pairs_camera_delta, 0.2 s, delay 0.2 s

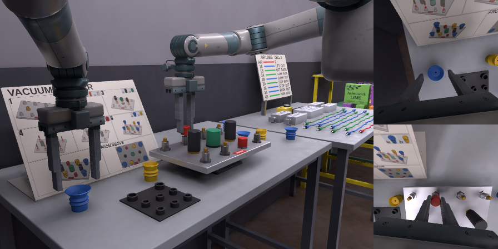R -5 12 1004, 1 98 21, 78 -14 61, 30. L -246 122 692, 0 98 21, 68 -15 72, 80. Base. Camera 340, 0 -98 -21

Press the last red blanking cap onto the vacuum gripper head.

R: position x=+0 y=+5 z=+1 rotation rx=+0.1 ry=+0.0 rz=+0.1 grip=-10 | L: position x=+0 y=+0 z=+0 | base forward=+0 left=+0 turn_left=+0.0
